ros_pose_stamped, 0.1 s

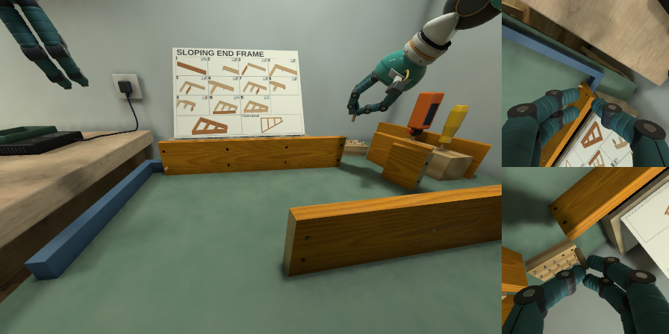R 682 -294 185, 66 19 -73, 25 86 45, 0, tips 0 -8 145, 12 10 147, -12 4 146. L 519 304 255, 35 1 -94, 79 54 30, 12, tips 0 15 146, 12 -15 147, -12 -14 147. Base. Head 0 25. Camera 198 1 232, 91 0 -42, 0 -100 0
right_pose: {position: {x: 0.6824, y: -0.2939, z: 0.1848}, orientation: {x: 0.201, y: 0.908, z: 0.174, w: 0.323}}
right_gripper: {position: 0.0000}
right_thumb: {thumb_x: 0.0000, thumb_y: -0.0080, thumb_z: 0.1454}
right_index: {index_x: 0.0115, index_y: 0.0097, index_z: 0.1474}
right_middle: {middle_x: -0.0115, middle_y: 0.0038, middle_z: 0.1457}
left_pose: {position: {x: 0.5192, y: 0.3041, z: 0.2549}, orientation: {x: 0.470, y: 0.865, z: 0.088, w: 0.155}}
left_gripper: {position: 0.0125}
left_thumb: {thumb_x: 0.0000, thumb_y: 0.0153, thumb_z: 0.1457}
left_index: {index_x: 0.0115, index_y: -0.0145, index_z: 0.1467}
left_middle: {middle_x: -0.0115, middle_y: -0.0141, middle_z: 0.1468}
base: {forward: 0.0000, left: 0.0000, turn_left: 0.000}
head: {pan: 0.000, tilt: 0.435}

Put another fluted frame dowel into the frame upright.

right_pose: {position: {x: 0.6825, y: -0.2951, z: 0.1840}, orientation: {x: 0.201, y: 0.908, z: 0.175, w: 0.322}}
right_thumb: {thumb_x: 0.0000, thumb_y: -0.0051, thumb_z: 0.1444}
right_index: {index_x: 0.0115, index_y: 0.0047, index_z: 0.1450}
right_middle: {middle_x: -0.0115, middle_y: 0.0033, middle_z: 0.1456}
left_pose: {position: {x: 0.5193, y: 0.3026, z: 0.2553}, orientation: {x: 0.470, y: 0.864, z: 0.089, w: 0.155}}
left_gripper: {position: 0.0130}
left_thumb: {thumb_x: 0.0000, thumb_y: 0.0154, thumb_z: 0.1453}
left_index: {index_x: 0.0115, index_y: -0.0149, index_z: 0.1468}
left_middle: {middle_x: -0.0115, middle_y: -0.0139, middle_z: 0.1468}
base: {forward: -0.0009, left: 0.0120, turn_left: -0.014}
